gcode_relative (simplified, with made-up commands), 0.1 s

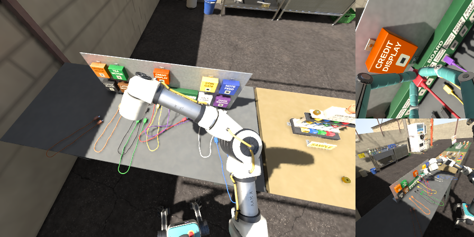R 860 3 226, 74 -27 -62, -58 21 -78, 8, tips 0 -4 197, 13 6 199, -13 6 199. Base. Camera 401 -14 751, 45 -8 -89, -18 -98 0

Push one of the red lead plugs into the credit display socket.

G91 G1 X2.9 Y-1.6 Z0.0 A0.0 B0.0 C0.0 S6.8
